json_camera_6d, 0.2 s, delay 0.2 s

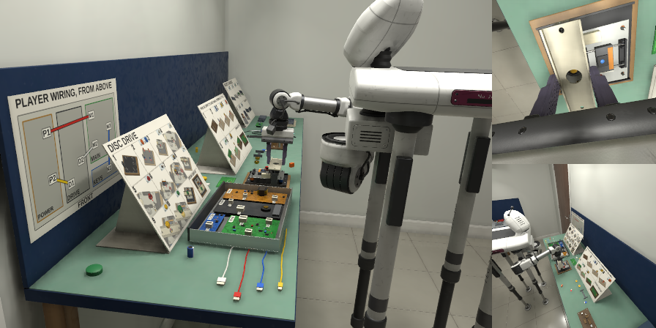R 110 -11 1401, -3 95 31, -99 -8 13, 43. Base. Camera 1312, 2 -95 -30
{"arm": {"position": [0.110, -0.011, 1.401], "rotation": [-0.152, 0.301, -0.941, -0.988, -0.080, 0.133], "gripper": 0.043}, "base": [0.000, 0.000, 0.000]}

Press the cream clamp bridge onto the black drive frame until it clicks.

{"arm": {"position": [0.110, -0.008, 1.402], "rotation": [-0.151, 0.301, -0.942, -0.988, -0.080, 0.133], "gripper": 0.033}, "base": [0.000, 0.000, 0.000]}
